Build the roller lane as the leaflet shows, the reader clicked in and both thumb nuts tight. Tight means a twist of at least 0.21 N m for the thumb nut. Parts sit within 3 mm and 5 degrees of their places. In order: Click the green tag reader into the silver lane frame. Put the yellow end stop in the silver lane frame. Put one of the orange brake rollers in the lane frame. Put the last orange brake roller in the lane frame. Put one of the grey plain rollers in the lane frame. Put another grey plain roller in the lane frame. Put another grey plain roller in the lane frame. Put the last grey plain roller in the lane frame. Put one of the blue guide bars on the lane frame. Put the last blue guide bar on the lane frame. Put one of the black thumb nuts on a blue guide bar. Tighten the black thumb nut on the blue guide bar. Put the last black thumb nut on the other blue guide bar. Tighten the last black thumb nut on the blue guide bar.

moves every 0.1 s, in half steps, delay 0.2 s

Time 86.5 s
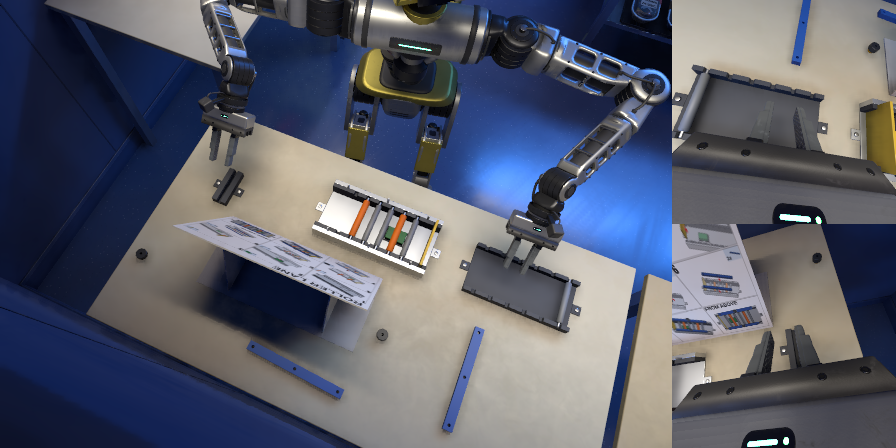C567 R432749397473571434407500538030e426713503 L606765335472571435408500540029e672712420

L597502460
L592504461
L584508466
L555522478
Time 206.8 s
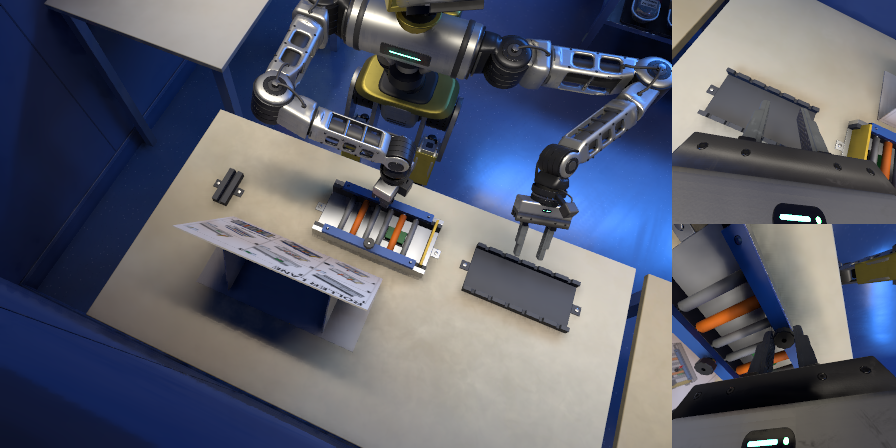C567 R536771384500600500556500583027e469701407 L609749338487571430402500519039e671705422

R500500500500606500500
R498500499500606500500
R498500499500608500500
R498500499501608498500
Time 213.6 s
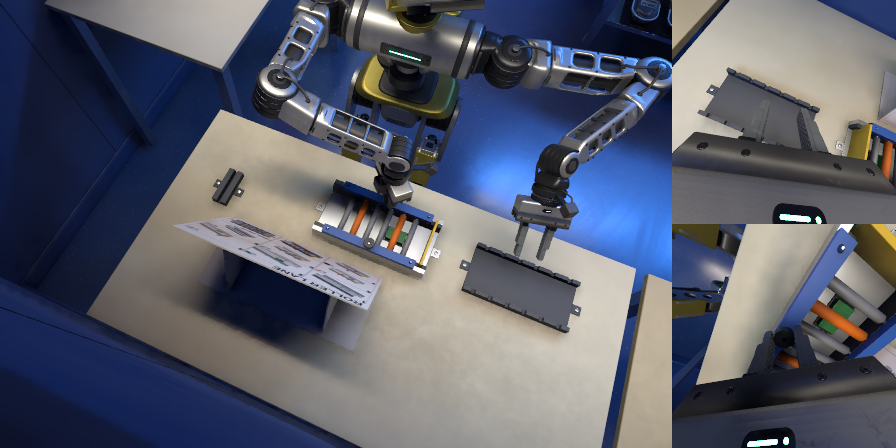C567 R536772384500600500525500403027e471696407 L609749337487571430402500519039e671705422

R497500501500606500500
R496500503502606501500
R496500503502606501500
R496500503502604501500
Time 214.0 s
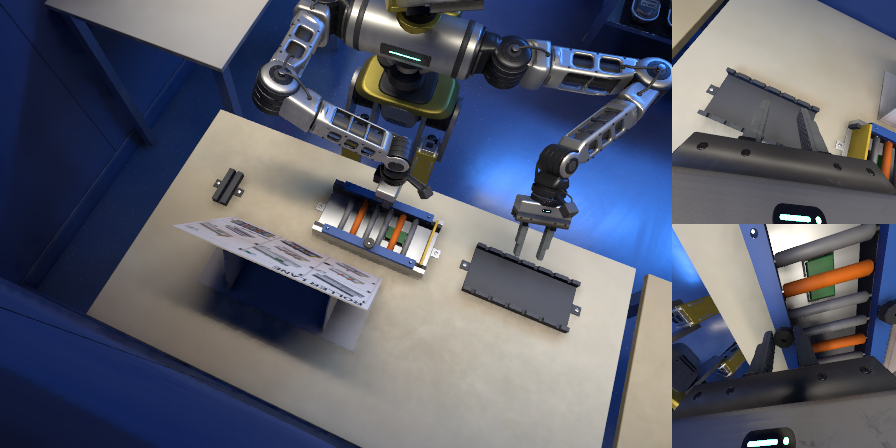C567 R536772384501600500457500410027e471694408 L609749338487571431402500519039e671705422

R498500504503594499500
R498500504503582499500
R498500504503576499500
R498500504502576501500
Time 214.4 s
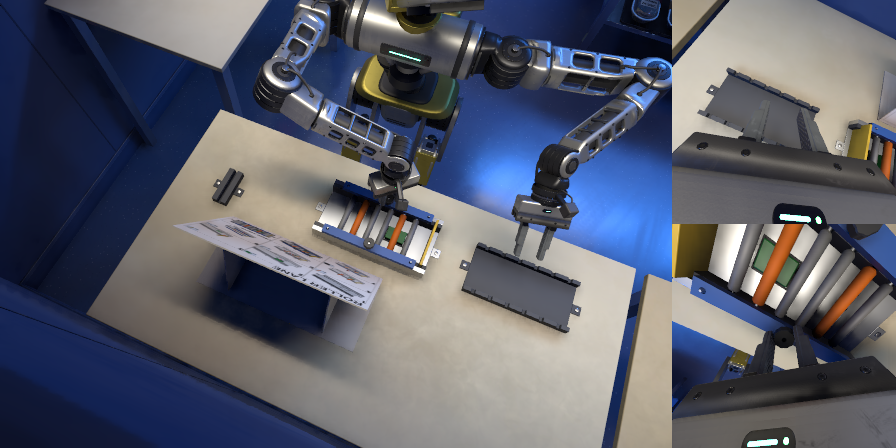C567 R536772383500600499404500473027e472692408 L609749337487571430402500519039e671705422

R499498502500576500500e508482502
R498498499500576500500
R496498498500576500500
R496498498500572500500
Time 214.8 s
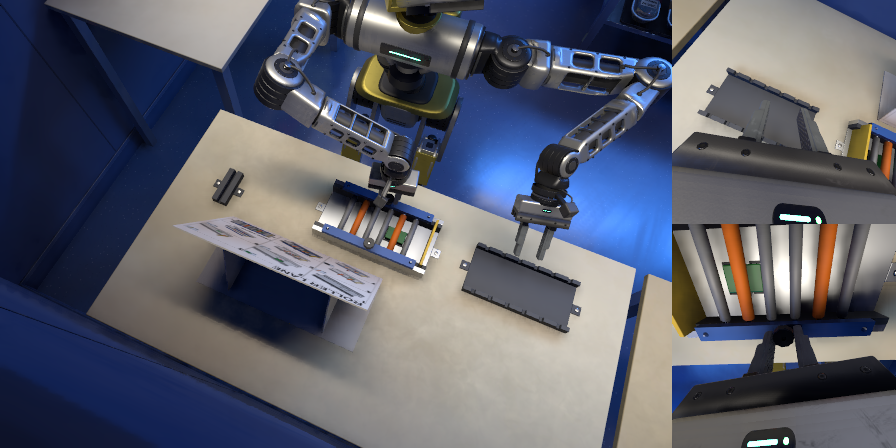C567 R536772384500600500404500529026e473689408 L609749338487571430402500519039e671705422

R497500501500546500500
hold
R497500501
hold
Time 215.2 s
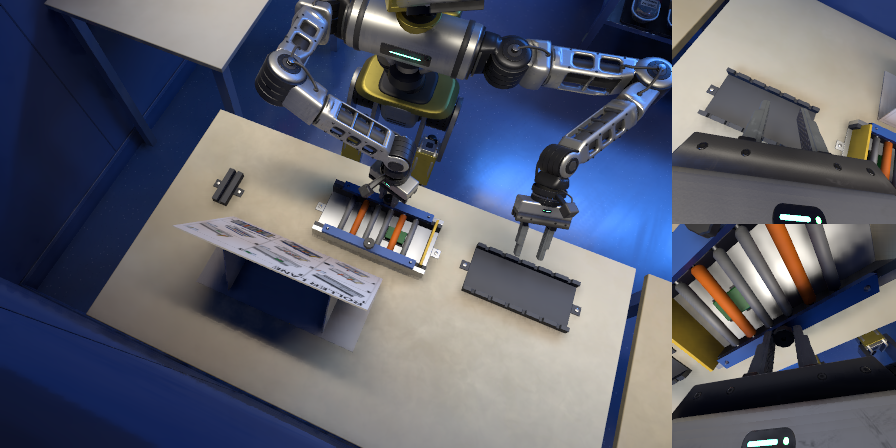C567 R536772384500600500426501567026e474687408 L609749337487571430402500519039e671705422

R497500501502504501514
R497500501502504501513
R498500499500504500500
hold
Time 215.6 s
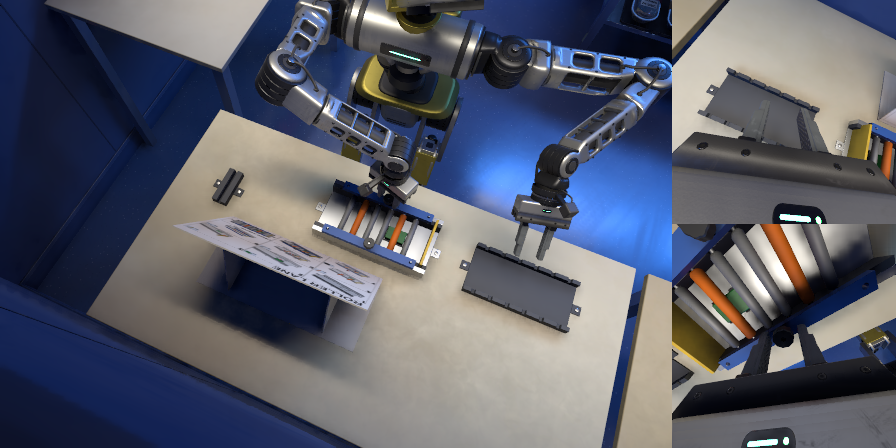C567 R536772384500600500428500569040e474687408 L609749338487571430402500519039e671705422

R500498500500494500500
R500498500500456500500
R500498500499414502500
R500496500499396502500
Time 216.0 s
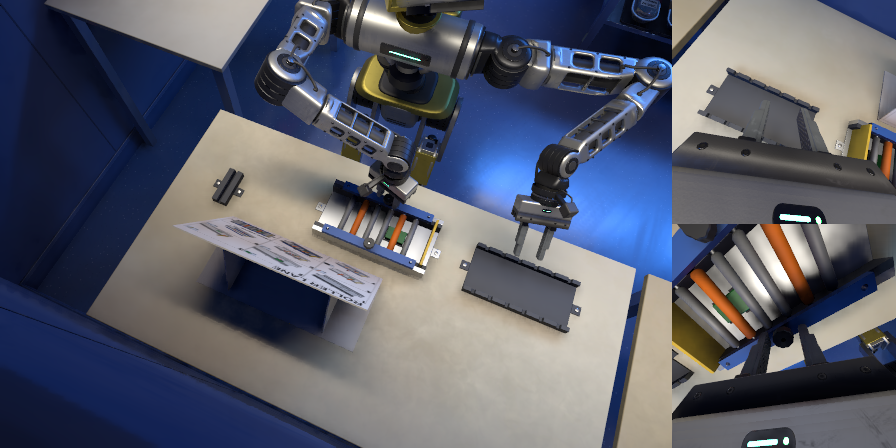C567 R535771384500600500424500565039e474687409 L609749338487571430402500519039e671705422

R502496501500394500500
R502496501500394500500
R500496500500394500500e496506500
R500496500500396500500
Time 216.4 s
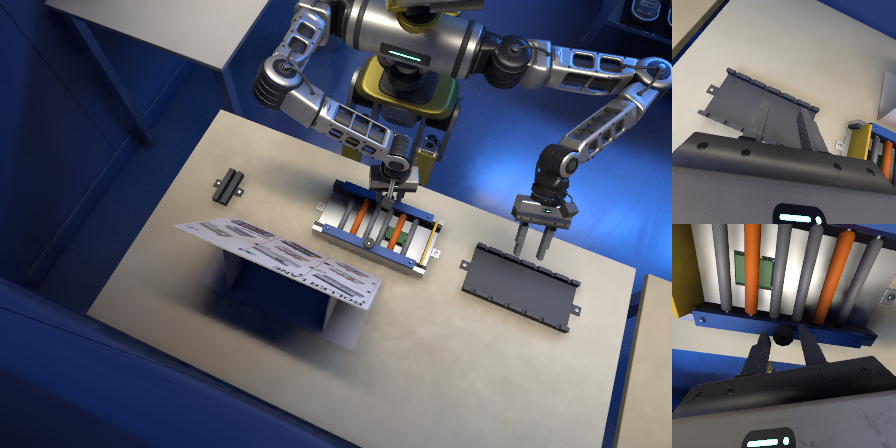C567 R536771384500600500400500502039e473690408 L609749338487571430402500519039e671705422

R500492500498402499500
R498476499500438500500
R498456499500480500500
R496440498496502500500
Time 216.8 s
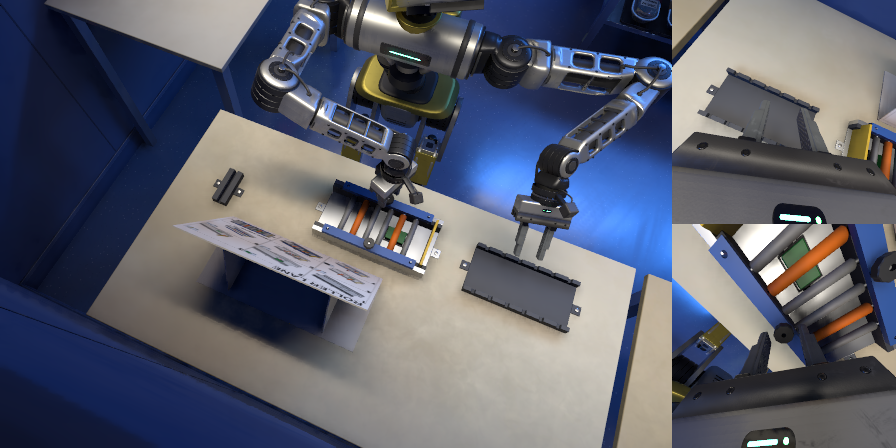C567 R535769384500600499432500427039e471692408 L609749337487571430402500519039e671705422

R493436496492510498503
R491452495488518493500
R497472494481524489500
R498480492478526490500
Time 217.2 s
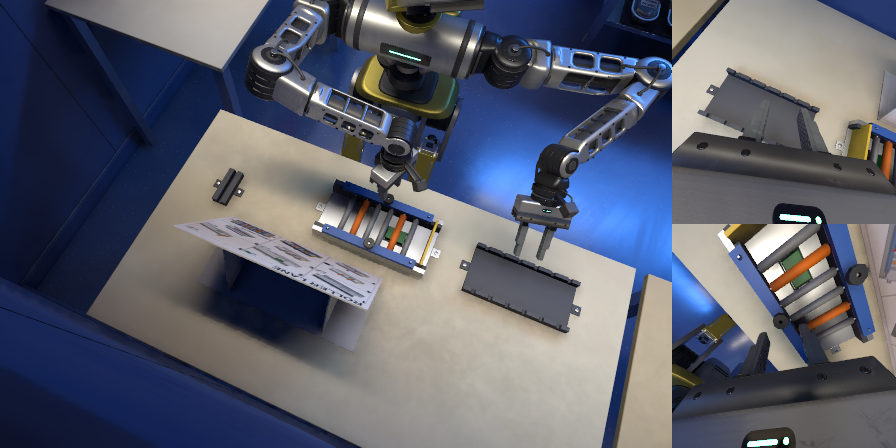C567 R535758383501600496432498427042e469686411 L609749338487571430402500519039e671705422

R497480494478526490505
R497480494478526490500
R497480494478528490500
R495480493480528491500
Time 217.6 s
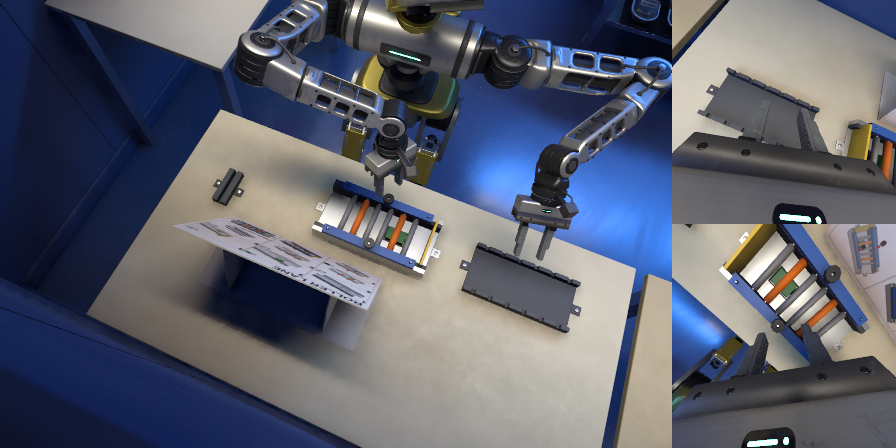C567 R534751382506597477417493444047e464681415 L609749338487571430402500519039e671705422

R495480493480526491505e499472515
R495480493478526490500
R495478493477526492500
R494478494478526490500
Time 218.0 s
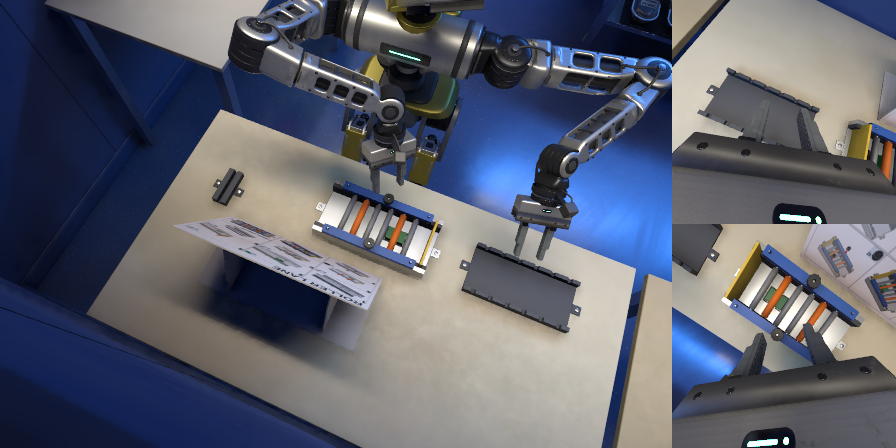C567 R533747380507591460407491464052e462675418 L609749337487571430402500519039e671705422

R494478494478526490504
R492478493478528490500
R494478494478528490500
R494480494480526491500
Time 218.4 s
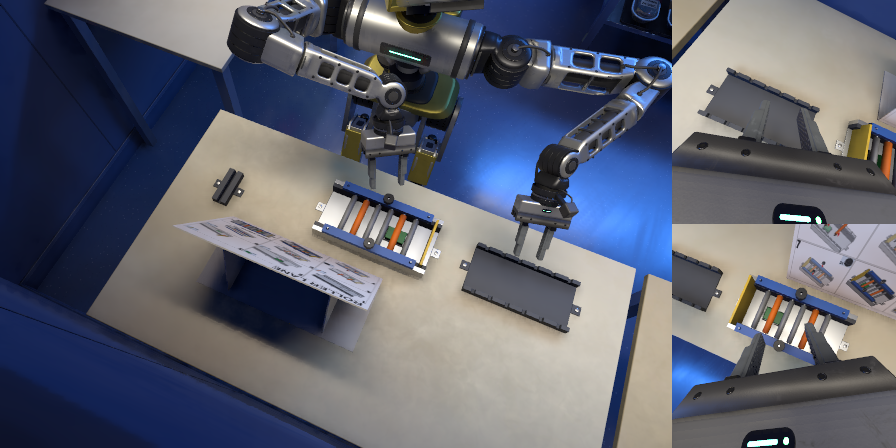C567 R531742379503583444401494485056e463671421 L609749338487571430402500519039e671705422

R494482494481524492504
R495484497485518494500
R496488498489512496500
hold
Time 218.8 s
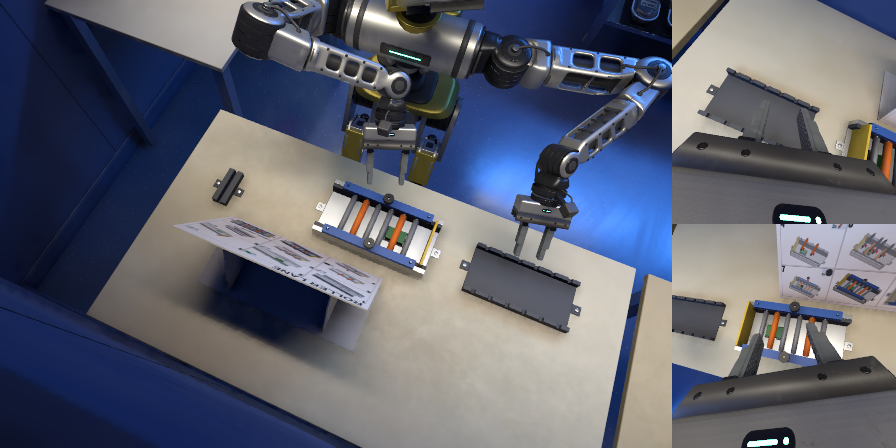C567 R530738377496573432400500505060e465669421 L609749338487571430402500519039e671705422

hold
R498500499
hold
hold
hold
